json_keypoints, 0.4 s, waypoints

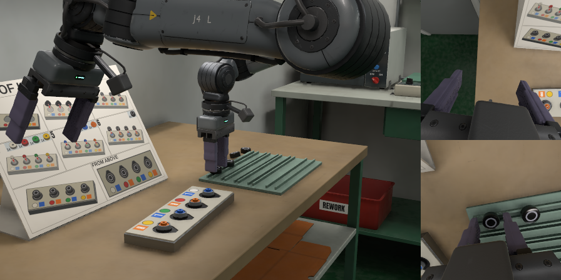R 328 -251 36, 0 0 -100, 0 -100 0, 41. L 326 295 228, 42 11 -90, -12 -98 -18, 94. Base. Camera -307 916 430, 47 -85 -24, -87 -49 0
{"right": {"points": [327.5, -250.3, 156.3, 327.6, -220.1, 36.2, 327.6, -281.2, 36.4]}, "left": {"points": [275.1, 280.9, 335.5, 319.2, 238.9, 217.4, 332.6, 350.2, 237.8]}, "base": [0.0, 0.0, 0.000]}

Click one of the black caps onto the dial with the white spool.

{"right": {"points": [327.3, -250.7, 150.7, 327.6, -220.3, 30.7, 327.6, -281.4, 30.7]}, "left": {"points": [275.3, 281.0, 335.6, 319.3, 238.9, 217.5, 332.5, 350.3, 237.7]}, "base": [-0.1, -0.2, 0.000]}
